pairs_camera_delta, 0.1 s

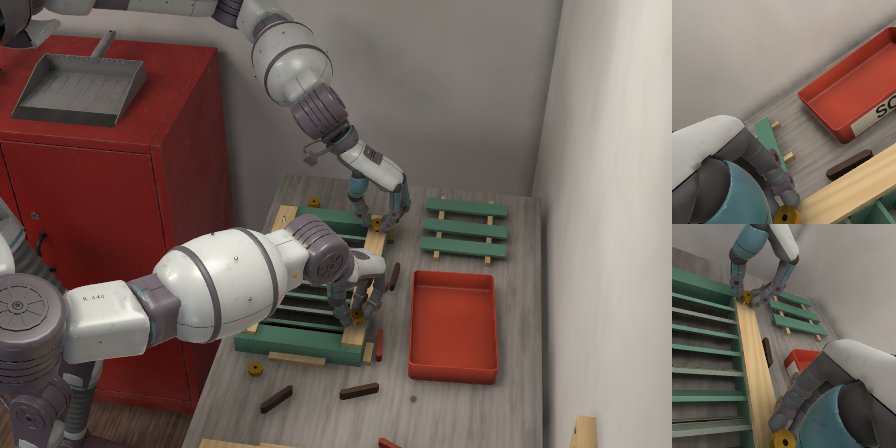R 34 150 1556, 0 78 62, 71 -44 55, 17, tips 22 37 153, 33 74 154, 9 76 155. L 81 -9 1757, 1 78 62, -98 -11 14, 16, tips 21 -38 153, 34 -74 155, 8 -75 154. Base. Camera 1167, -1 -78 -63

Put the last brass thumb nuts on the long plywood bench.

R: position x=+0 y=+0 z=+1 rotation rx=+0.0 ry=+0.0 rz=+0.1 grip=-15 thumb thumb_x=+0 thumb_y=+9 thumb_z=-2 index index_x=+0 index_y=-4 index_z=-1 middle middle_x=+0 middle_y=-7 middle_z=-2 | L: position x=+0 y=-2 z=-2 rotation rx=+0.4 ry=+0.1 rz=+0.1 grip=-14 thumb thumb_x=+2 thumb_y=-13 thumb_z=-3 index index_x=-2 index_y=+8 index_z=-2 middle middle_x=+0 middle_y=+4 middle_z=-2 | base forward=+0 left=+0 turn_left=+0.0
